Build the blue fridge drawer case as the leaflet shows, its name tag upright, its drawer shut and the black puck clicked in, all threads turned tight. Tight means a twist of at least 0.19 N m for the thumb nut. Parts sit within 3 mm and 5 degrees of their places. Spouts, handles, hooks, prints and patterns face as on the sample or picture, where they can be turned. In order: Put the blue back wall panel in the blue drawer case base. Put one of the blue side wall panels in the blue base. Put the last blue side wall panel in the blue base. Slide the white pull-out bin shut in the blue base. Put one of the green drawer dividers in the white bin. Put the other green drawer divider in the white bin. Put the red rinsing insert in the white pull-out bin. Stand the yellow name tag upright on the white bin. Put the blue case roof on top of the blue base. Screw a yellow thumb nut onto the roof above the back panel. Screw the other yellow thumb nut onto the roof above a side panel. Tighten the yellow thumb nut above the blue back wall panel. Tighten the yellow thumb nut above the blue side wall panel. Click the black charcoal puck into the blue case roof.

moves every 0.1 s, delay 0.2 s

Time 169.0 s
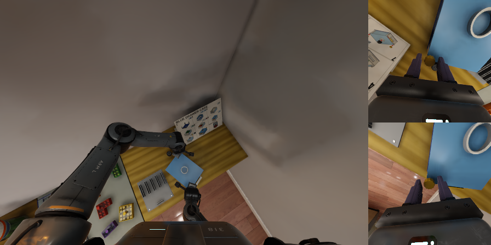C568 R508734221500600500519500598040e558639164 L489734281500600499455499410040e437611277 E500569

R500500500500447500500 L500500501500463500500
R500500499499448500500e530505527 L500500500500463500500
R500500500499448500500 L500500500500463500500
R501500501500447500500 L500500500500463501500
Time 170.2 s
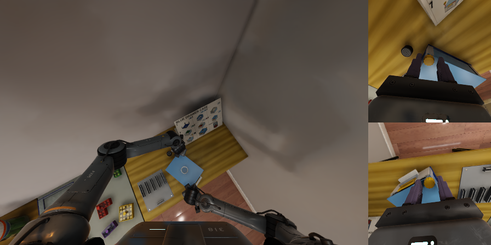C568 R508734221500600501423501436040e589644199 L489733281500600500596500471040e427626263 E500569

R500500500500448500500e501499530 L501500500500463500500
R500500500499448500500 L500500500500463500500
R500500500499448500500 L500500500500463500500
R499500499500447500460 L500500500500463500460
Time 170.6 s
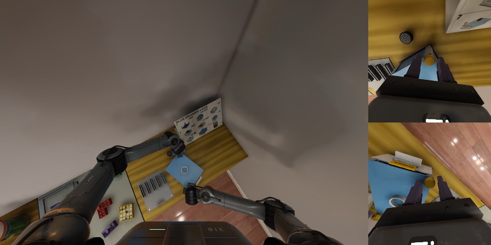C568 R508734221500600501495501400040e590644211 L489734281500600500596500528040e425631257 E500569

R500500500500447500500 L501500500500463500500
R500500501499451500500 L500500500500466501500
R500500500499470500500 L500500500500479501500
hold
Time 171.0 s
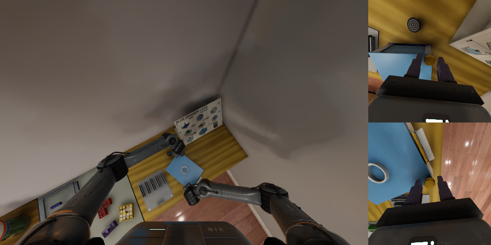C568 R508734221500600501570501428034e588643225 L489734281500600499566500575034e425636251 E500569

hold
hold
hold
hold
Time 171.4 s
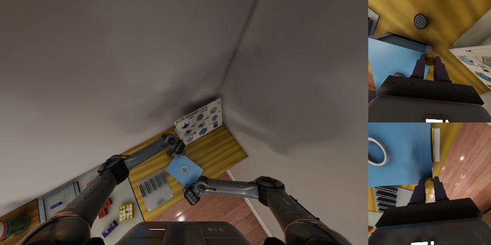C568 R508734221500600500586500449024e586642230 L489734281500600500550501586024e425637248 E500569

L500500500500500500500
hold
R499500501500514500500 L500500500500510500500
R499500501500535500500 L500500500500524500500
R499500501500549500500 L500500500500533500500
